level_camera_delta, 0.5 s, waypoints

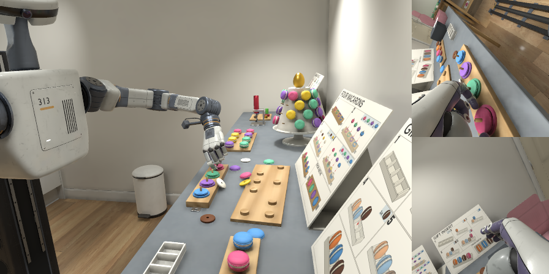R -306 30 313, 78 31 55, 59 -7 -80, 96, tips 15 -12 123, 21 106 124, 4 106 125, -13 107 122, -28 104 102. L 22 354 975, 33 94 -3, 25 -5 97, 25, tips 16 -19 107, 17 -73 108, 7 -45 63, -10 -42 56, -22 -41 52. Base. Camera 377, -2 24 97, 100 7 0

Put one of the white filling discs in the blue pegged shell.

L500477488502500508506t500504500i499495500m500501511r500502508l500502507 B500500500
